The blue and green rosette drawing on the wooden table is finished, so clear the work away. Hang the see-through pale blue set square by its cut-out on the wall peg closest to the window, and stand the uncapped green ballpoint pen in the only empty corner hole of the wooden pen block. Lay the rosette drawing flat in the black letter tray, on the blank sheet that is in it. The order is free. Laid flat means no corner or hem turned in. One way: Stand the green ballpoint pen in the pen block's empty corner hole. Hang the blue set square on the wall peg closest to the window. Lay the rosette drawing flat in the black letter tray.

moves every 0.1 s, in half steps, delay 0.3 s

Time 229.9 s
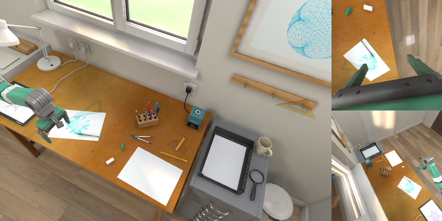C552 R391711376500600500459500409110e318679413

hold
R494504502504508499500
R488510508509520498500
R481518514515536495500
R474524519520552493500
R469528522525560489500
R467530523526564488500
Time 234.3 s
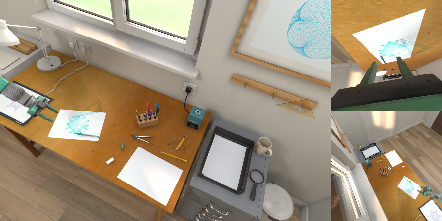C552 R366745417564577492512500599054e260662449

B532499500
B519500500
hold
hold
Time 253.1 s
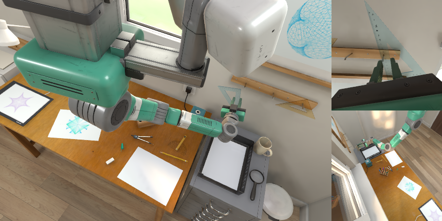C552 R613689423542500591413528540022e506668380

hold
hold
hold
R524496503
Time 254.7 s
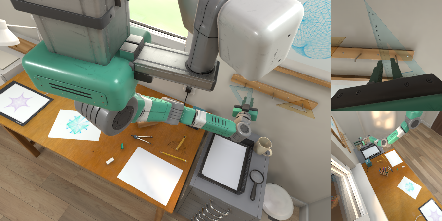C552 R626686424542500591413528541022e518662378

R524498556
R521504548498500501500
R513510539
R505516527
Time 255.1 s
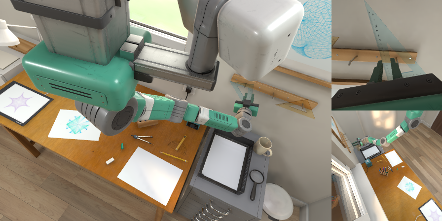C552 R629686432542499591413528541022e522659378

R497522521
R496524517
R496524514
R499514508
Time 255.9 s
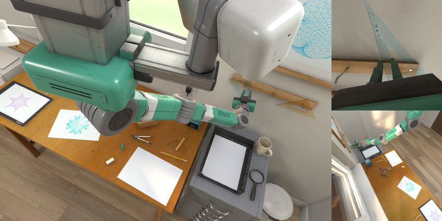C552 R631692442542500591413527541022e529654375

hold
R500502500500500500510
R500502500500500500508
hold
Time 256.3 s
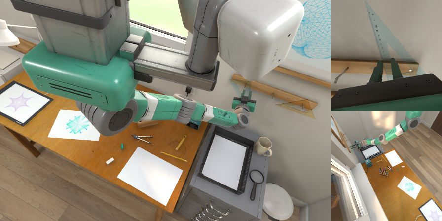C552 R631692442542500591413527541022e529654375

R500498500
hold
hold
hold
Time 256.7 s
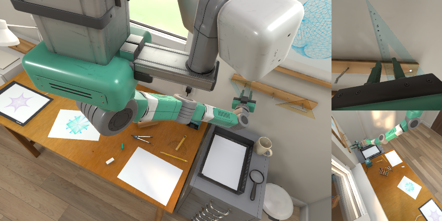C552 R631692442542500591413527541030e529654375

hold
R489500475
R474502448497500500500e448540513
R448512424492498499500
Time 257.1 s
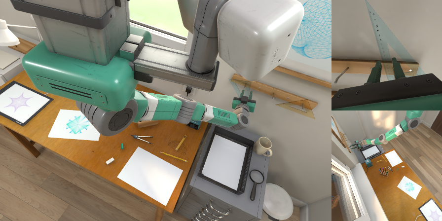C552 R631692442542500591413527541030e529654375

R427520418485496497500
R402536426472494498500
R385548440462492499500
R375556450455490497500e373578466
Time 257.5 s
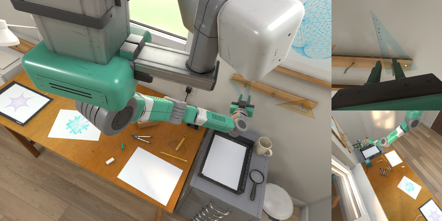C552 R622693429541505591413530538030e516663378

R372560449452488496500
R372560447451488498500
R373558448451488498503e388554419
R376556445452486496500e397534441
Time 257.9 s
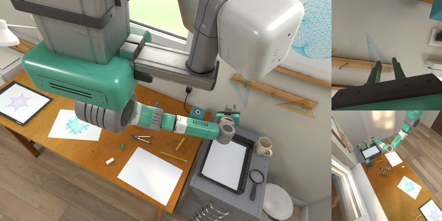C552 R603702420537526589412539526030e498674376

R379556443452484496504e403514476
R377560440449482499500e403498501
R376562435449482502507e408488513
R377562431447480506500e411484513
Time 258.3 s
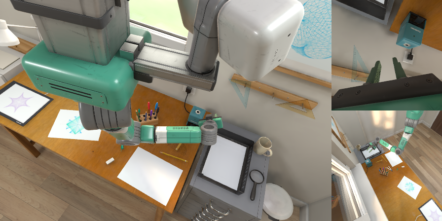C552 R576714408531556577411546502037e471685362

R376564427447478506509e416482509
R379562424446476507500e419480501
R380562422445474510510e421480494
R380562419444472511500
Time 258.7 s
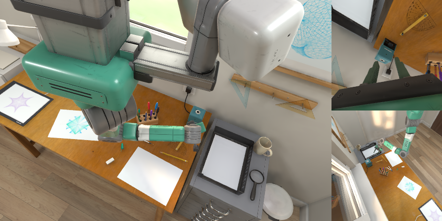C552 R555724397523576560412543479052e458683364

R383562416445472513509
R387558418447472512500
R395552421451474511504
R413542435460478508500
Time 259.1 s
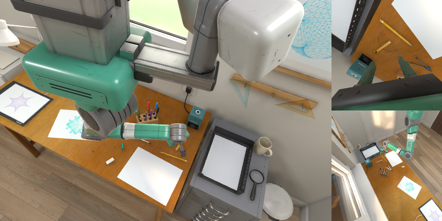C552 R530737380509595529417523449072e438678363

R437530454468484506500
R465516475
hold
R497502497498500501500
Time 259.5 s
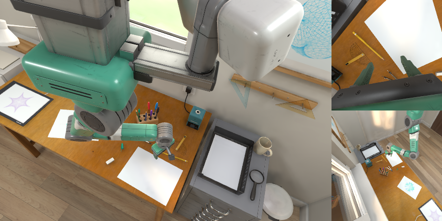C552 R514745368502600505424505435076e429675360

R500502500498500501500
hold
hold
B498500500
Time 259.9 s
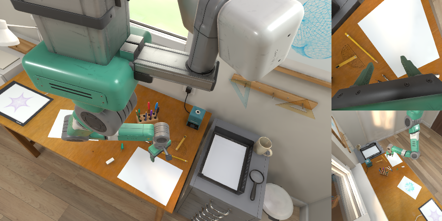C552 R511746366500600500426500433076e426673358

B493501500
B485503500
B477504500
B469505500
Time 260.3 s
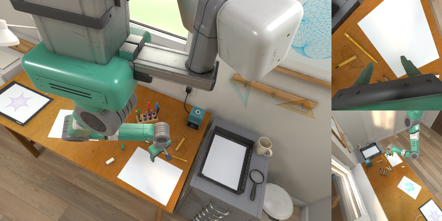C552 R511746366500600499426500433076e425674359

B462506500
B455507500
B449508500
B443510500
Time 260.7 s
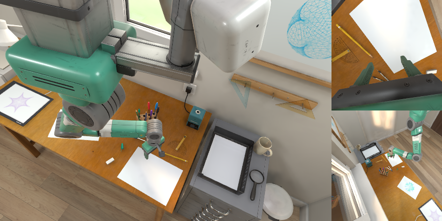C552 R502746371500600500426500433076e418674362

B439511500
B435511500
B432511501
B429511501
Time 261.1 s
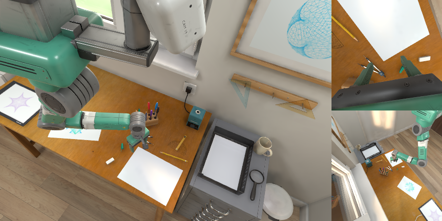C552 R481746380500600500426500433076e399674371

B428512500
B429512500
B428512500
B430512500
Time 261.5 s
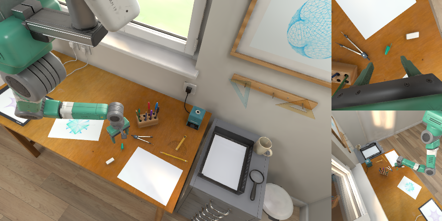C552 R450746394500600500426500433076e365674387

B432511500
B435510500
B439510500
B443510500
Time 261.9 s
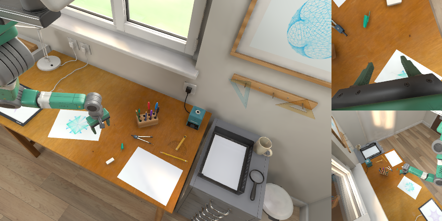C552 R423746407500600500426500433076e338674399

B448509501
B454508501
B462506500
B469505500
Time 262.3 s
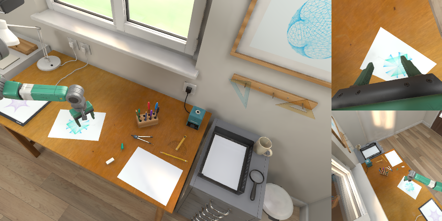C552 R400746418500600500426500433076e315674410

B476504500
B484503500
B492501500
hold
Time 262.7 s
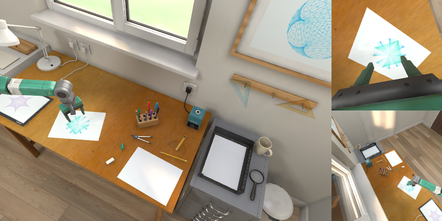C552 R387746424500600500426500433076e302674416

hold
hold
hold
hold
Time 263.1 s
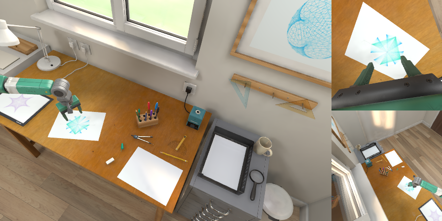C552 R385746424500600500426500433076e300674417

R500504500
R500522500
R500546500
R501570502
R501584502
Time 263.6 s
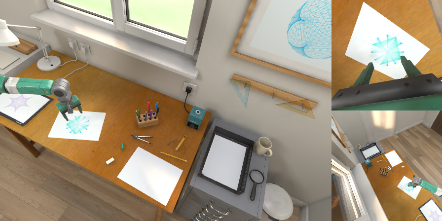C552 R386747424500600500426500433076e301674417

R500576500
R500560500
R500538500
R500522500
